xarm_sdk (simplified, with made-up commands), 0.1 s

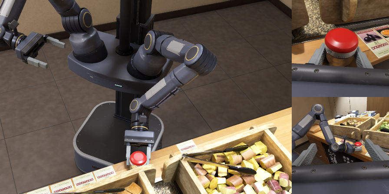R 445 -82 307, 1 100 -7, 100 -1 -7, 110. L 566 309 20, 88 32 -35, 34 -94 0, 61. Camera 1330 550 1135, -69 -21 -69, -35 93 7
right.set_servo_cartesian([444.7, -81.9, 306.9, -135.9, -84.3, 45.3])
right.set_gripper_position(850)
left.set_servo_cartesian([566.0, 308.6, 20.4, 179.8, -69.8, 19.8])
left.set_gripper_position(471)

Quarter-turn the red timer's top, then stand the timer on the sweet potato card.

right.set_servo_cartesian([446.3, -65.8, 302.6, -163.1, -83.5, 73.3])
left.set_servo_cartesian([566.2, 308.3, 38.5, 181.1, -69.5, 18.1])
left.set_gripper_position(351)
